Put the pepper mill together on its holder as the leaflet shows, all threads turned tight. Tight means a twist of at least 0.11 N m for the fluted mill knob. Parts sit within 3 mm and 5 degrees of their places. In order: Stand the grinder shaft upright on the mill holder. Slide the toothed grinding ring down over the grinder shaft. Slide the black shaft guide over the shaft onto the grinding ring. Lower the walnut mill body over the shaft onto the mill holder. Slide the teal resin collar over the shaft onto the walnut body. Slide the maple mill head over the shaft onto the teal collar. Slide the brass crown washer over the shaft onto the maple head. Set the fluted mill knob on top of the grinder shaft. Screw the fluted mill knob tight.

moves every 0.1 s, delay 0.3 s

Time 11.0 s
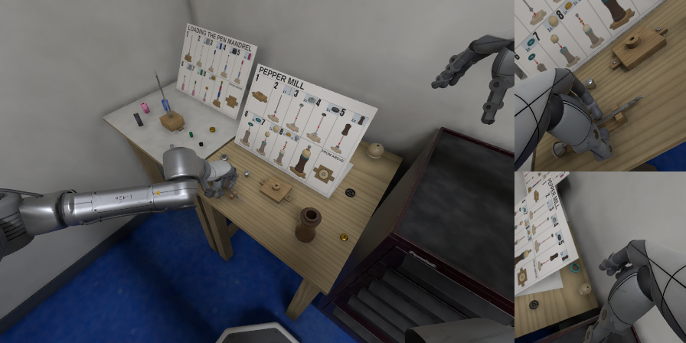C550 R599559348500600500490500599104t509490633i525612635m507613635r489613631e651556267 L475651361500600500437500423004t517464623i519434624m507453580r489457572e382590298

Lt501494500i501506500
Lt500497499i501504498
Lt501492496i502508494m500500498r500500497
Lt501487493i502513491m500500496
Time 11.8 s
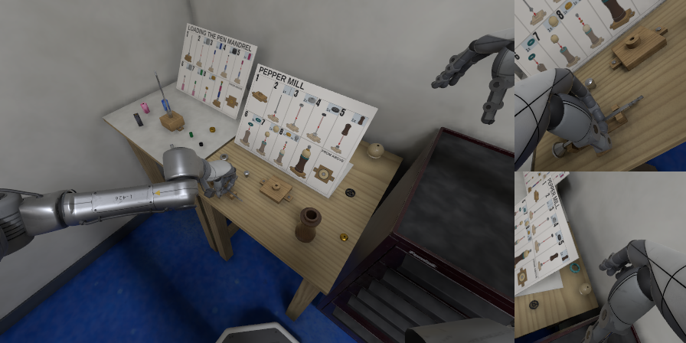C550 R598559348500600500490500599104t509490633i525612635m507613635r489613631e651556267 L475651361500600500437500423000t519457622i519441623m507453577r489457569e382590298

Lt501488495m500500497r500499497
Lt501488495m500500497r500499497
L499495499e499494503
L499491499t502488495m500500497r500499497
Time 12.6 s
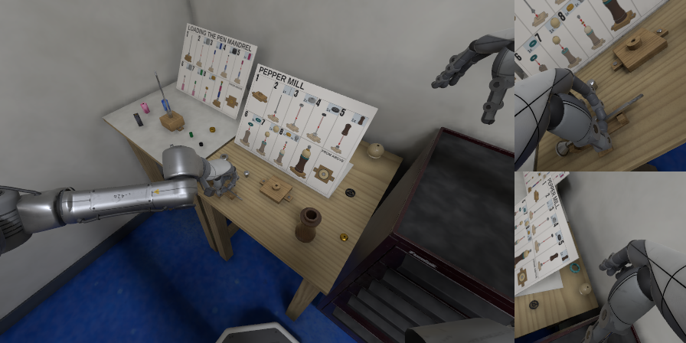C550 R599559348500600500490500599104t509490633i525612635m507613635r489613631e651556267 L475649361500600500437500422000t519456622i523441624m507453570r489455562e381588299

L509460500494501492500
L514467500490501489500
L516481500489501487500
L516494500489502487500
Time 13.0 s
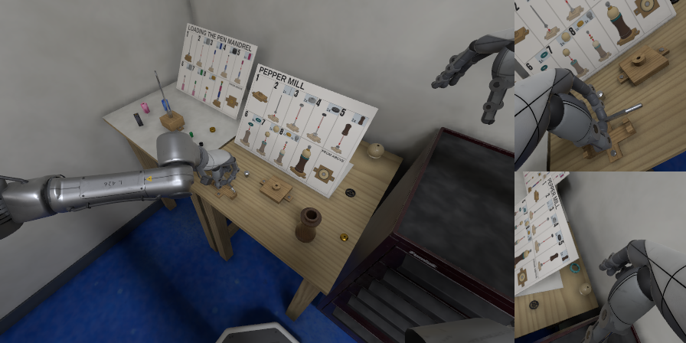C550 R599559348500600500490500599104t509490633i525612635m507613635r489613631e651556267 L477635361505600497436500423000t519456622i524441624m507452568r489453560e380579302

L515501500489502487500t503487495i498513492m500499500
L514503500488501486500t504487495
L512503500488501486500t504487495e507502505
L510502501489501486500t504487494i502512494
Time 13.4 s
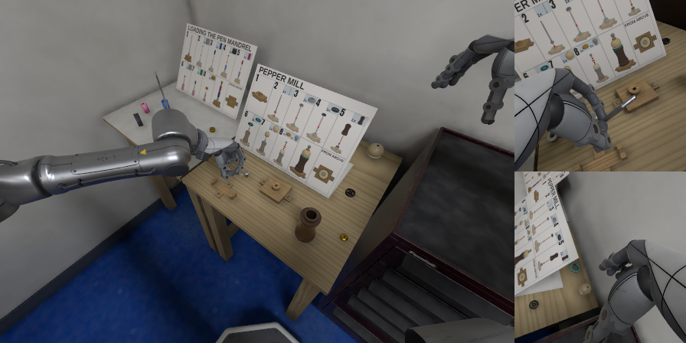C550 R598559348500600500490500600104t509490633i525612635m507613635r489613631e651556267 L485629360522595480434500425000t519456622i524441624m507452568r489453560e382577305

L507501501489501487500t504487494
L505501500488502487500t504487494
L504500500488502487500t504487494
L503499500488501487500t504487495
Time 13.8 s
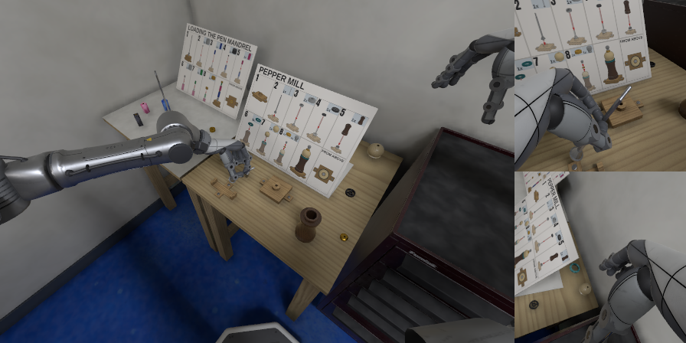C550 R598559348500600500490500600104t509490633i525612635m507613635r489613631e651556267 L492630360541583463433500426000t519456622i519441624m507451568r489453560e384579306

L504497501488501487500t504487495
L506496501488502487500t504487495
L508495501488502488500t504487495
L511493501488501488500t504487494i503513493
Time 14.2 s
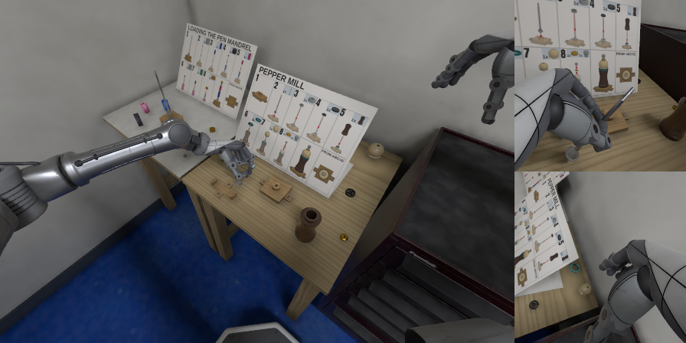C550 R598559348500600500490500600104t509490633i525612635m507613635r489613631e651556267 L494629360555566448431500428000t519456622i519441624m507451568r489453560e389587306

L515490501488501487500t504487494
L518488501487502487500t504487495
L521487501487502488500t504488495i500514492
L523487502488501488500t504488495
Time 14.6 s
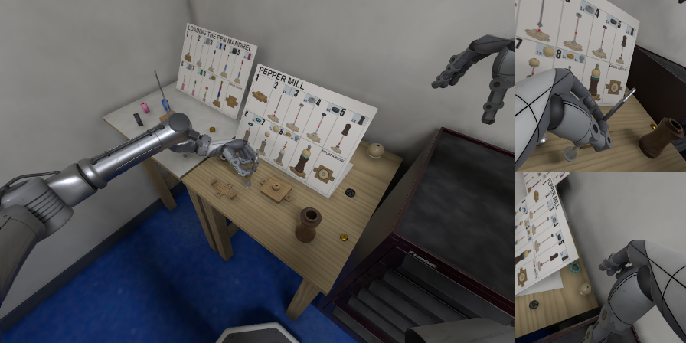C550 R598559348500600500490500600104t509490633i525612635m507613635r489613631e651556267 L499626360564543436429500429000t519456622i520441624m507451568r489453560e397595306

L525488502488501488500t504488495e531509508
L524492501488502489500t504488495i502513493
L519501500490501491500t504488495
L512508500493500494500t504488495
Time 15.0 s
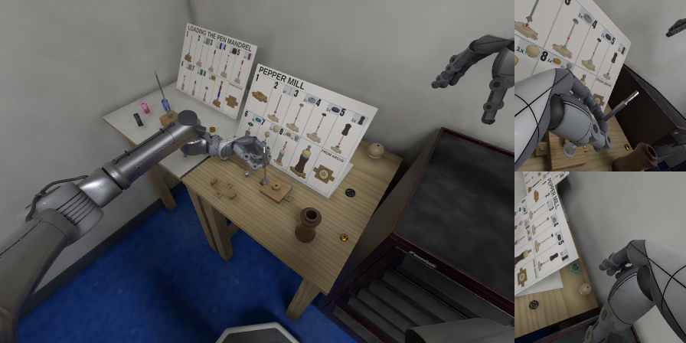C550 R598559348500600500490500600104t509490633i525612635m507613635r489613631e651556267 L509619361568518429427500431000t519456622i519441624m507451568r489453560e409600309

L505507499497500497500t504488495i503513493
Lt504488495
Lt504488495
Lt504488495i501514492
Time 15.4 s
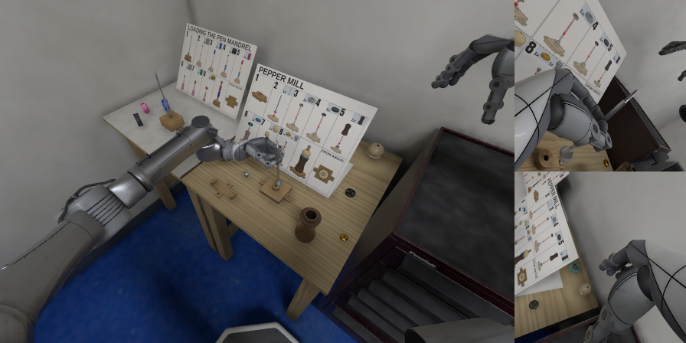C550 R598559348500600500490500600104t509490633i525612635m507613635r489613631e651556267 L517620362567500426426500433000t519456622i519441624m507451568r489453560e419604309

Lt504488495
L500498499502500504500t505488495
L500498499504500508500t505488495i503513493
L499499499505500511500t505488495
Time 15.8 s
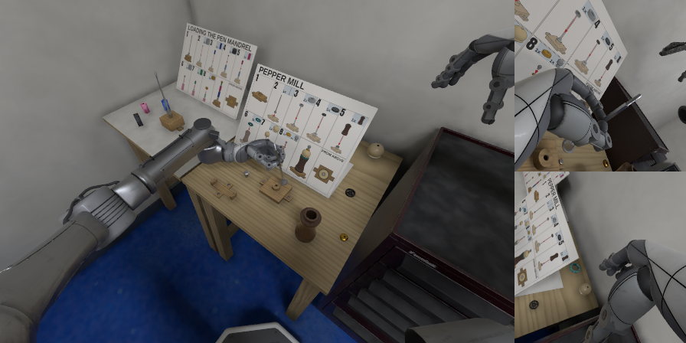C550 R598559348500600500490500599104t509490633i525612635m507613635r489613631e651556267 L517620362567500426426500433000t519456622i520441624m507451568r489453560e419604309

L499499499505500513500t505488495i502514492
L499500499505500512500t504488495i499515491
L499502499504500509500t504488495
L499505499503500505500t505488495
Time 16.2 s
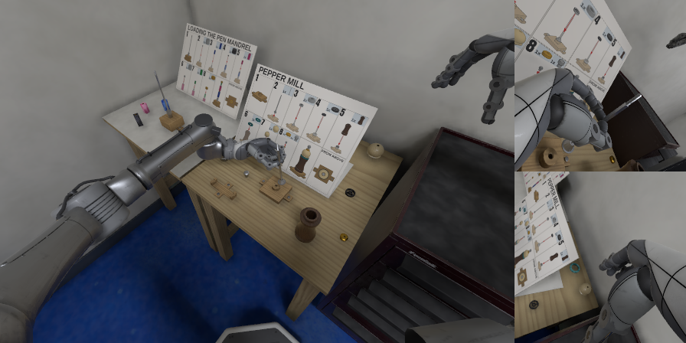C550 R598559348500600500490500599104t509490633i525612635m507613635r489613631e651556267 L517621362566513426426494433000t519455622i524441624m507451568r489453560e414598312

L500508499t505488495
L500509498t505488495
L499508498t506488495e505501501
L499505499t506488495
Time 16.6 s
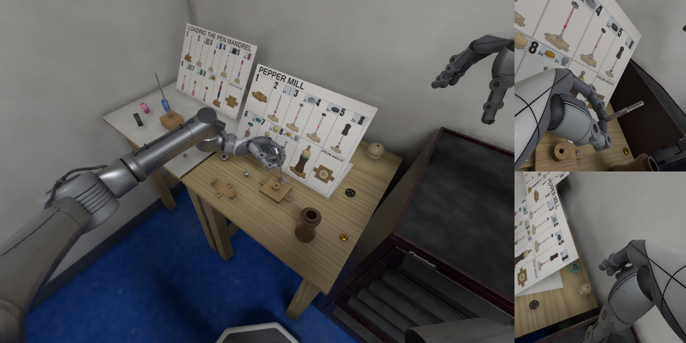C550 R598559348500600500490500599104t509490633i525612635m507613635r489613631e651556267 L517623362564524427427489432000t519456622i524441624m507451568r489453560e413596313

Lt506488495
Lt506488495
Lt507488495
L499497499t507488495
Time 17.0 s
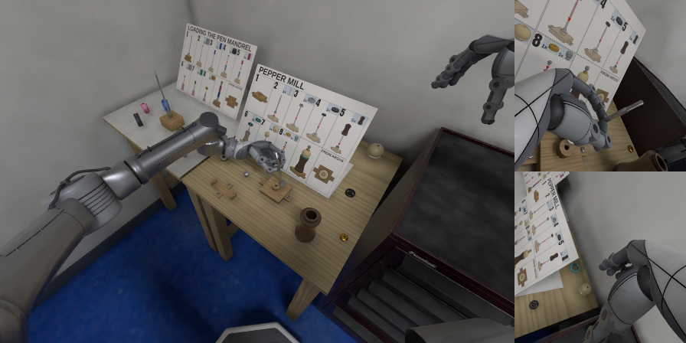C550 R598559348500600500490500600104t509490633i525612635m507613635r489613631e651556267 L517627362564524427427489432000t519456622i524441624m507451568r489453560e414596313

L499490499t507488495
L499484498t507488495
L499488498t507488495
Lt507488495
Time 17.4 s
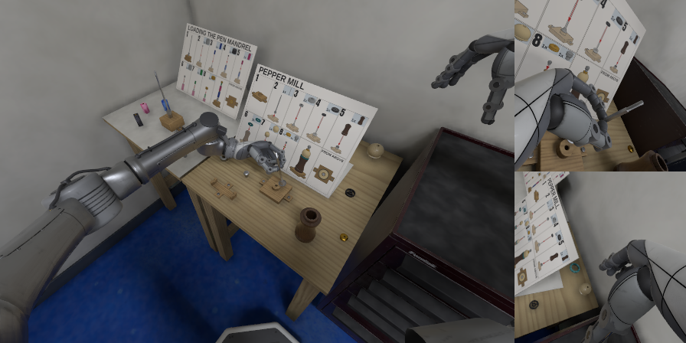C550 R598559348500600500490500599104t509490633i525612635m507613635r489613631e651556267 L517626362564524427427489432000t519456622i524441624m507451568r489453560e413596313

Lt507488495
Lt507488495
Lt507488495
L499499499499500502500t507488495
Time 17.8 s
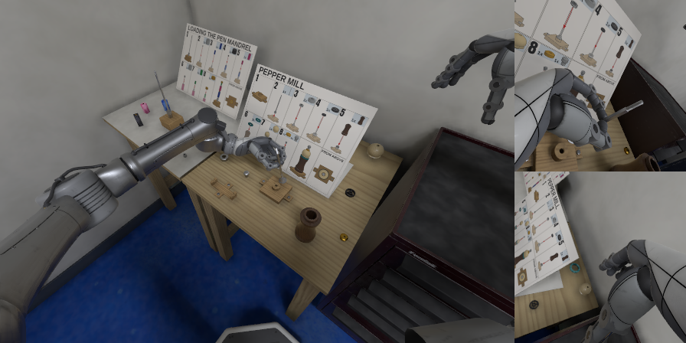C550 R598559348500600500490500599104t509490633i525612635m507613635r489613631e651556267 L517622362564524427427489432000t519456622i524441624m507451568r489453560e412595313

L498499499499500505500t507488495
L498499499498500507500t507488495
L498499499498500508500t507488495
L498499499498500508500t507488495
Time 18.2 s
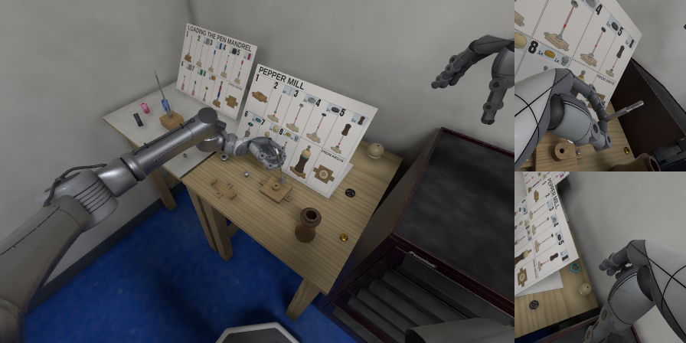C550 R598559348500600500490500600104t509490633i525612635m507613635r489613631e651556267 L517622362564525427428487432000t519456622i524441624m507451568r489453560e412593314

L498499499498500508500t507488495
L498499499498500506500t507488495
L499499499499500505500t507488495
Lt507488495
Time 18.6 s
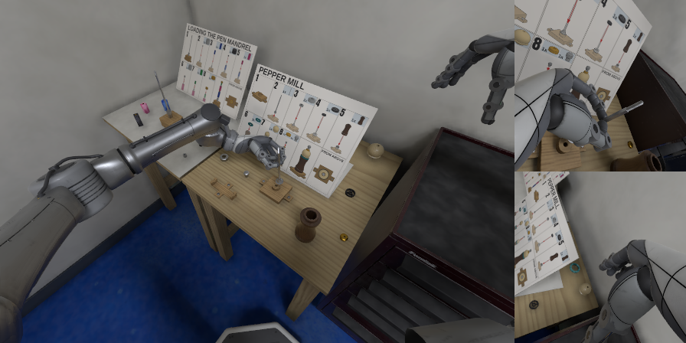C550 R598559348500600500490500599104t509490633i525612635m507613635r489613631e651556267 L516623362561529426430476433000t519456622i524441624m507451568r489453560e411588317

Lt507488495
L499499498500500500500t507488495
Lt507488495
Lt507488495
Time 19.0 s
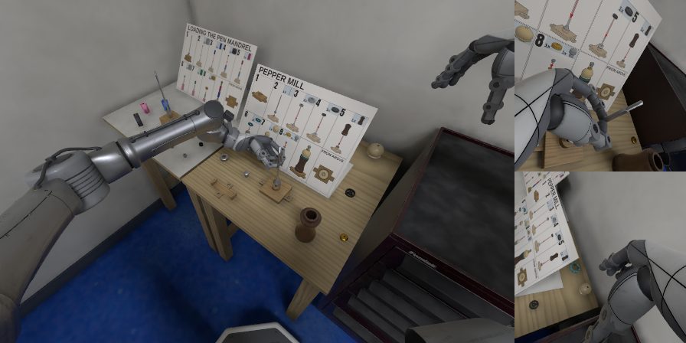C550 R598559348500600500490500600104t509490633i525612635m507613635r489613631e651556267 L516623362559532426431471433000t519456622i524441624m507451568r489453560e410586317

L498499498t507488495
L498500498t507488495
L499503498t507488495
L499505498t507488495
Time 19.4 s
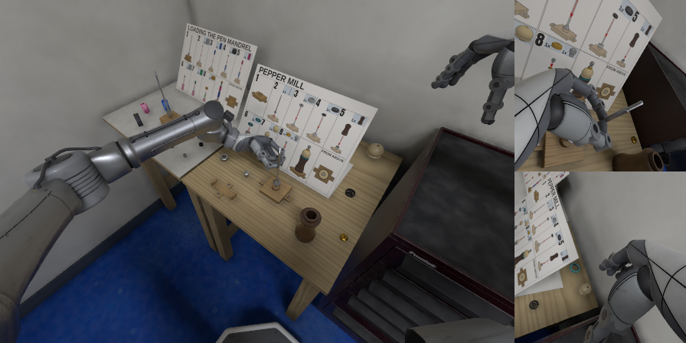C550 R598559348500600500490500599104t509490633i525612635m507613635r489613631e651556267 L516623362559532426431471433000t519456622i524441624m507451568r489453560e410586317

L499506498t507488495
L499506499t507488495
L499504499t507488495
Lt507488495
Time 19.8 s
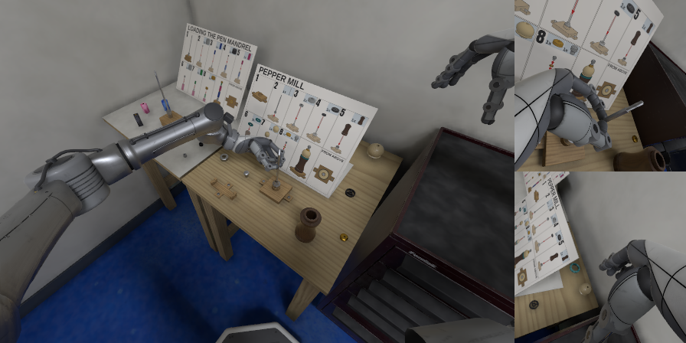C550 R598559348500600500490500599104t509490633i525612635m507613635r489613631e651556267 L516625362559532426431471433000t519456622i524441624m507451568r489453560e411587317

Lt507488495
Lt507488495
Lt505491497i498513492
Lt502497499i499504498
Lt500501500i499500500
Li499499500
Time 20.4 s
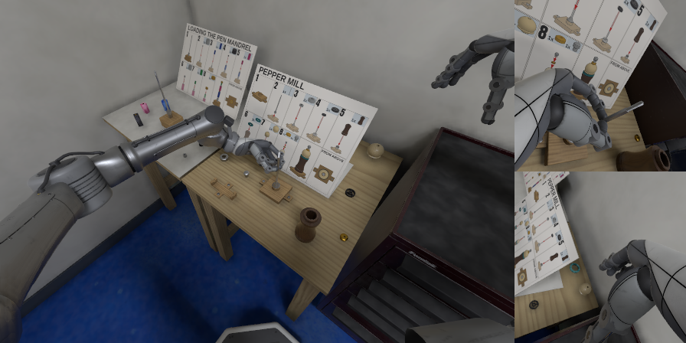C550 R598559348500600500490500599104t509490633i525612635m507613635r489613631e651556267 L516627362559532426431471433000t519456622i524441624m507451568r489453560e411588317

Li500499500
Lt500500499
Lt499503500i499497500m500501502r500501502
Lt499508500i498493499m500501505r500502505
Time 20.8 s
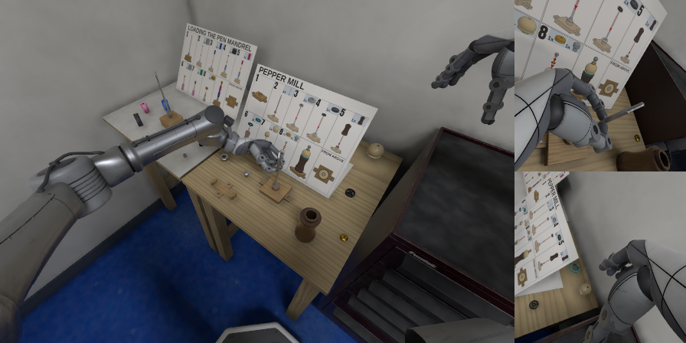C550 R598559348500600500490500599104t509490633i525612635m507613635r489613631e651556267 L516627362559532426431471433000t518457622i524439625m507451568r489453560e411588317

Lt498510501i496491499m500502508r500503507
Lt499507500i496494499m500501508r500502507
Li497498500m500500506r500501505
Li498501500m500500504r500500503
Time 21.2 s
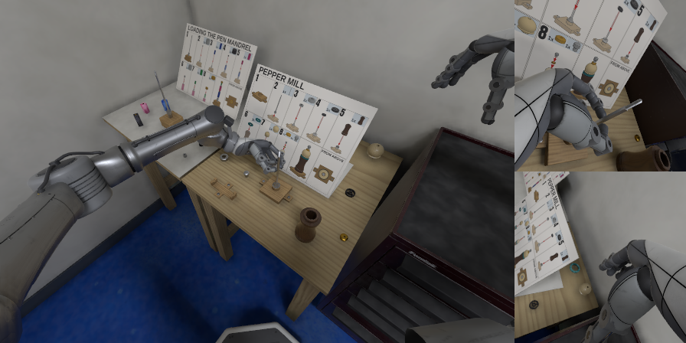C550 R598559348500600500490500599104t509490633i525612635m507613635r489613631e651556267 L516627362559532426431471433005t517464622i522433624m507453572r489455565e411588317

Lm500500503r500500502
hold
Li499500500
hold
hold
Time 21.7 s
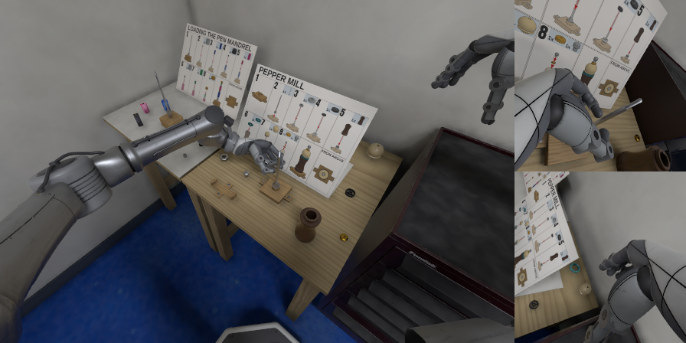C550 R598559348500600500490500600104t509490633i525612635m507613635r489613631e651556267 L516627362559532426431471433009t517467622i518432624m507453580r489456571e411588317

L490495509t499504500i499496500e504494505
L481493521502500501500t499507501i499493500e506489508
L473495529507501503500t498510501i499490500
L468501531511502505500t498510500i499491500
L469506527514502507500
L471510522516502508500
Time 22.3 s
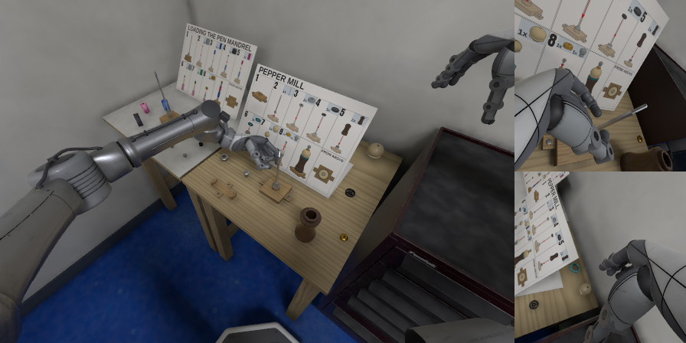C550 R598559348500600500490500600104t509490633i525612635m507613635r489613631e651556267 L510625368558534426432472433016t516472622i517426624m507453580r489456571e412584319

L470511520517503508500t500501500
L468510521517504508500
L466508523517504508500
L465507523516504508500e503489505
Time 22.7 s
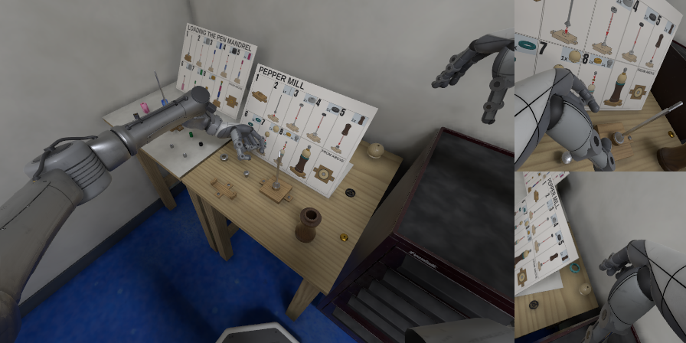C550 R598559348500600500490500600104t509490633i525612635m507613635r489613631e651556267 L497630380552555434432480430028t515480622i517419624m507453580r489456571e412580320

L465506521516504508500
L467505520517504508500
L470508519517503507500
L473513517515501506500
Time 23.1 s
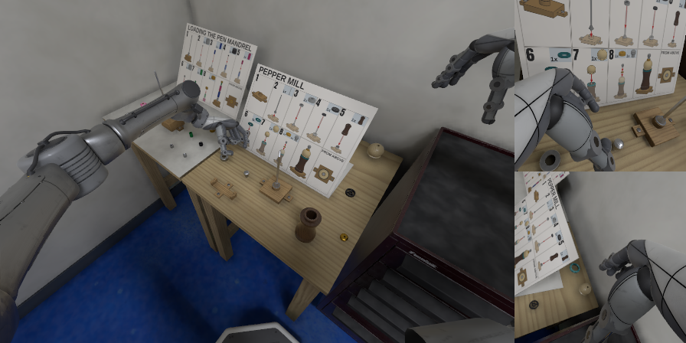C550 R598559348500600500490500600104t509490633i525612635m507613635r489613631e651556267 L482635392540575448429489430028t515480622i517419624m507453580r489456571e411577321

L481518511510501504500
L491520505506501502500
L497513501503500501500
L499504498
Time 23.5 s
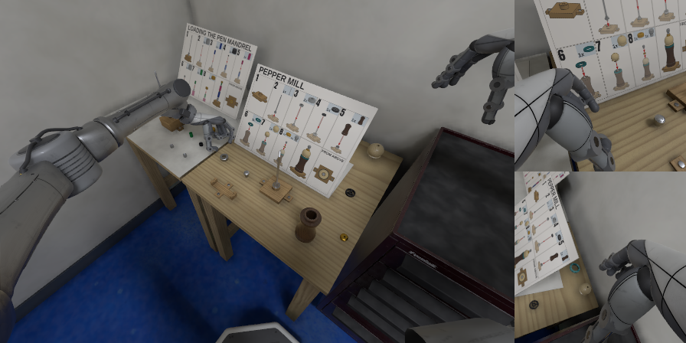C550 R598559348500600500490500599104t509490633i525612635m507613635r489613631e651556267 L469640401531589465427498431028t515480622i517419624m507453580r489456571e410578321

hold
hold
hold
hold
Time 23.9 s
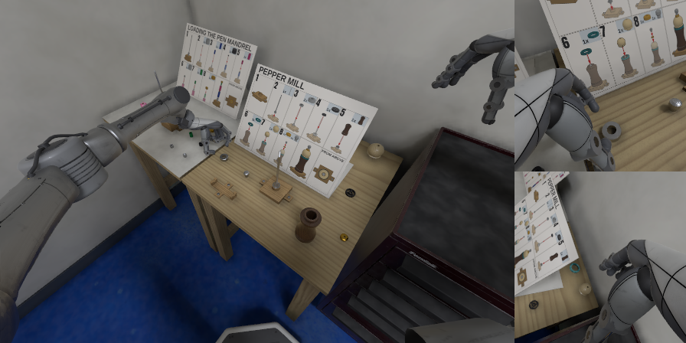C550 R598559348500600500490500600104t509490633i525612635m507613635r489613631e651556267 L467645402530590468427500432028t515480622i517419624m507453580r489456571e411579320

L503506497
L506513495
L505515494
L503512494
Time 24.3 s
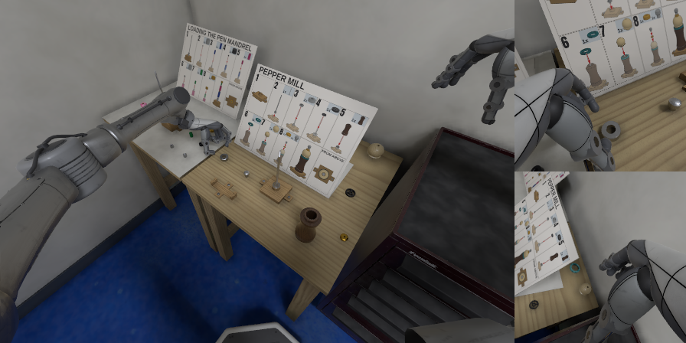C550 R598559348500600500490500599104t509490633i525612635m507613635r489613631e651556267 L468646402530590468427500432028t515480622i517419624m507453580r489456571e412580320

L503509494
L502507495
L501503497e505499502
hold
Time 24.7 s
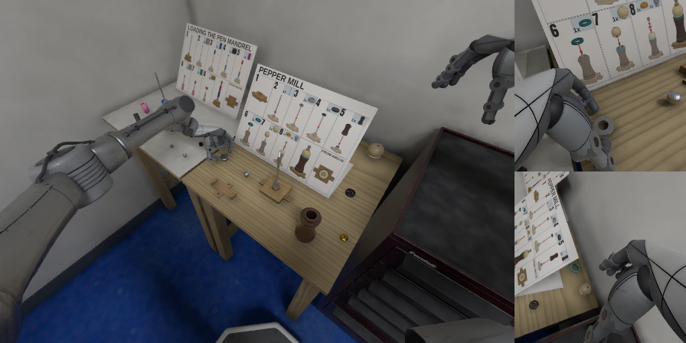C550 R598559348500600500490500600104t509490633i525612635m507613635r489613631e651556267 L470652400530590468427500431028t515480622i517419624m507453580r489456571e413584319

hold
Lt500498500i500502500
Lt501495500i501505500
hold
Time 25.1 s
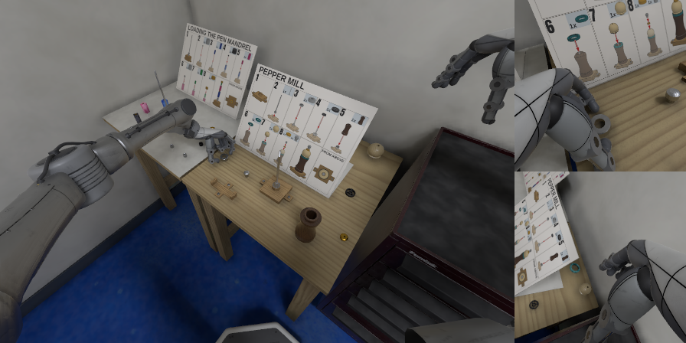C550 R598559348500600500490500599104t509490633i525612635m507613635r489613631e651556267 L471653400530590468427500432027t515480622i517419624m507453580r489456571e413583319

Lt501496500i501505500
Lt500496500i500505500
Lt500496500i500505500
Lt500496500i500505500
Lt501496500i501505500
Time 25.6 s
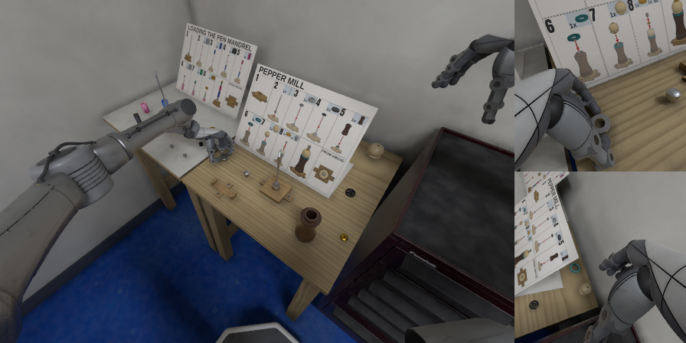C550 R598559348500600500490500600104t509490633i525612635m507613635r489613631e651556267 L471653400530590468427500432019t516475622i518426624m507453580r489456571e413583319

Lt500498500i500503499
Lt500495499i501505498m500500497r500500497
Lt500495498i501505497
Lt500493498i501507497m500500496r500500497
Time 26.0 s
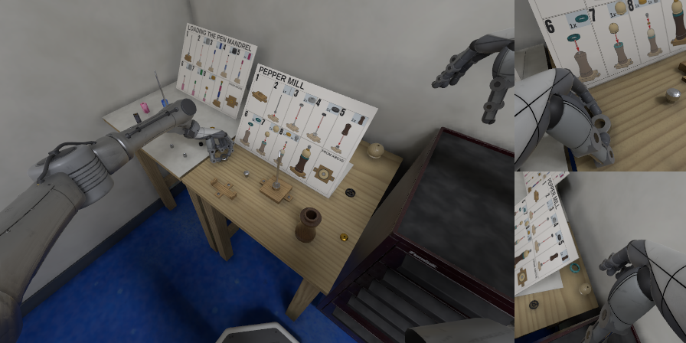C550 R598559348500600500490500600104t509490633i525612635m507613635r489613631e651556267 L471653400530590468427500432015t516472622i518429624m507453580r489456571e413583319

Lt501494499i501505499m500500497r500500497
Lt500496500i500503500m500500497r500500497
Lt500497500m500500497r500500497
Lr500499498
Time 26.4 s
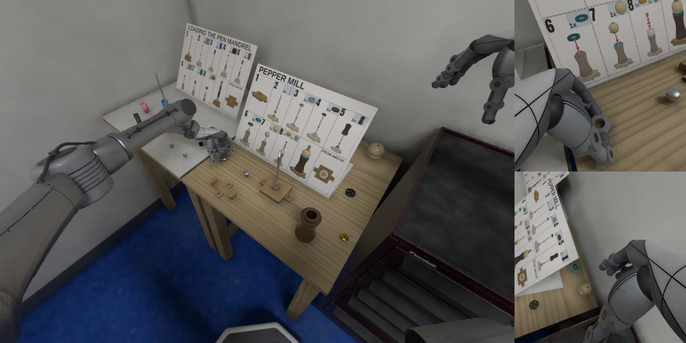C550 R598559348500600500490500600104t509490633i525612635m507613635r489613631e651556267 L471653400530590468427500432015t516472622i518429623m507453576r489456567e413583319

Lm500499499
L500497498
L500493498
L499488498
L499484498
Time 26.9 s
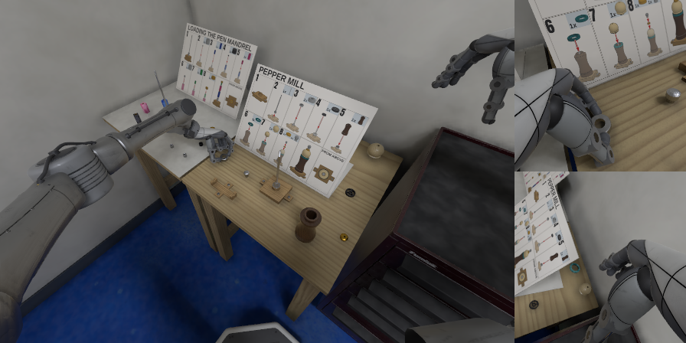C550 R598559348500600500490500600104t509490633i525612635m507613635r489613631e651556267 L471653400530590468427500432015t516472622i518429624m507453573r489455564e413583319

L502476496
L507466492
L513461487
L521462480e482481499
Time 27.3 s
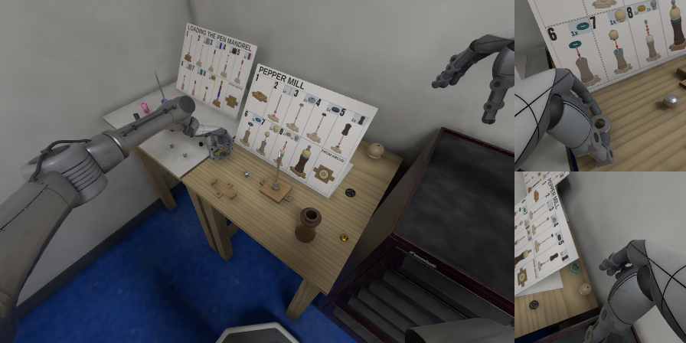C550 R598559348500600500490500599104t509490633i525612635m507613635r489613631e651556267 L471648399530590468427500431016t516472622i518429624m507452573r489455564e408580319

L528467475t500495499i501505498
L532474471i501506498m500500499
L534476470t500494498m500500497r500499499
L535476470t500493498i501507497r500499498
